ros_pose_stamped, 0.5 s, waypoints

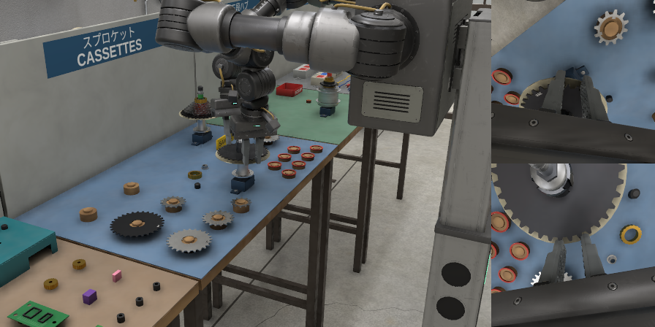R 520 -48 111, -13 13 -98, 70 71 0, 22. L 411 59 113, 10 -10 -99, 70 71 0, 22. Base. Camera -184 1254 648, 42 -82 -38, -89 -46 0
right_pose: {position: {x: 0.5202, y: -0.0481, z: 0.1112}, orientation: {x: -0.378, y: -0.921, z: -0.035, w: 0.084}}
right_gripper: {position: 0.0218}
left_pose: {position: {x: 0.4114, y: 0.0593, z: 0.1127}, orientation: {x: 0.379, y: 0.923, z: -0.027, w: 0.064}}
left_gripper: {position: 0.0222}
base: {forward: 0.0000, left: 0.0000, turn_left: 0.000}

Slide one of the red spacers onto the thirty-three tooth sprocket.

right_pose: {position: {x: 0.5262, y: -0.0566, z: 0.1263}, orientation: {x: -0.375, y: -0.922, z: -0.038, w: 0.091}}
right_gripper: {position: 0.0217}
left_pose: {position: {x: 0.4038, y: 0.0696, z: 0.1290}, orientation: {x: 0.378, y: 0.922, z: -0.029, w: 0.072}}
left_gripper: {position: 0.0219}
base: {forward: -0.0004, left: 0.0000, turn_left: 0.000}
